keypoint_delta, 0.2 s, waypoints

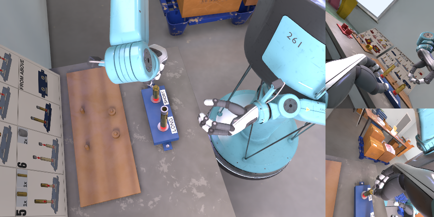R -12 588 386, 0 100 0, 47 0 88, 10, tips 15 34 124, 24 60 126, 6 58 125. L 134 658 331, -93 0 38, 38 0 93, 31, tips 15 -24 125, 21 -70 125, 4 -70 125. Base. Camera 720, 2 89 45, 100 -3 0

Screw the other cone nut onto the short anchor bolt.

R511503499506500507492500492t501509497i499495499m500498499 L500500500499499496502499504t500500500i500500500m500501500 B500500500
